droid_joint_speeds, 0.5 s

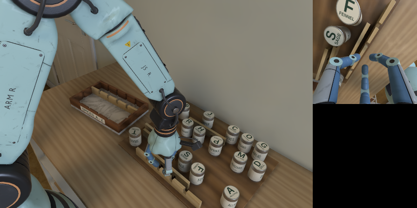R joints 16 18 129 2 29 162, 356 -103 86, 0 0 -100, -100 0 0, 26, tips 0 -21 147, 18 10 146, -18 11 146. Torso joints 317. Base. Camera 26 -410 678, 54 57 -62, 73 -69 1

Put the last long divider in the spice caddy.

[0.00, 0.15, 0.03, 0.03, -0.20, -0.03, 0.82, 0.000, 0.000, 0.000, 0.000, 0.000, 0.000, 0.000, 0.000, 0.000, 0.000, 0.000, 0.000, 0.000]
